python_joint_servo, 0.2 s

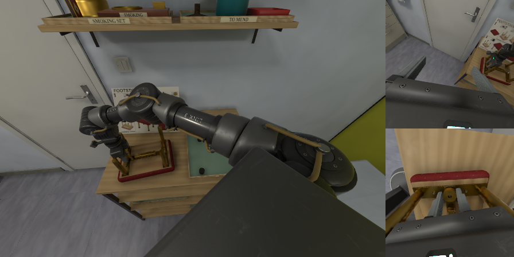R joints 89 -10 -120 48 -66 19 -100, 614 -20 898, 0 0 -100, 95 -31 0, 31. L joints 2 108 26 139 -55 -7 -47, 473 393 1266, 79 -17 -59, -27 -96 -9, 110. Torso joints 792. Base. Head -41 46. Camera 111 -53 1489, 52 -45 -72, -66 -76 0
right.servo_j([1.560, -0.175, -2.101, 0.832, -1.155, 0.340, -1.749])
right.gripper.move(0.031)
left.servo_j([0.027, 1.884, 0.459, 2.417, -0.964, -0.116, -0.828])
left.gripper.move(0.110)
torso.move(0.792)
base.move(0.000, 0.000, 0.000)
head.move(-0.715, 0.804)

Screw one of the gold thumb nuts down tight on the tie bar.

right.servo_j([1.577, -0.180, -2.152, 0.853, -1.120, 0.376, -1.905])
right.gripper.move(0.022)
left.servo_j([0.024, 1.888, 0.460, 2.418, -0.962, -0.117, -0.826])
head.move(-0.713, 0.804)
